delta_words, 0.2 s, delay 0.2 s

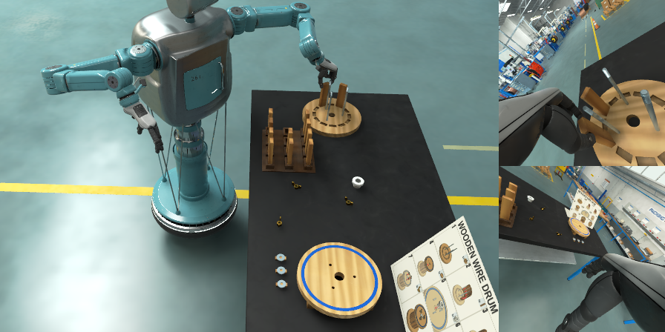R -312 1054 1213, 0 100 0, 69 0 -72, 96, tips 15 -12 123, 21 106 124, 4 106 125. L 364 1173 1740, -1 100 -2, -89 -2 -45, 16, tips 15 -25 124, 15 -67 125, 7 -45 63. Base. Camera 2157, 2 69 72, 100 -2 0

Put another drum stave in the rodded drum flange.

R right 0 L down 2 open 6t500504500i500496500m500500500 B500500500
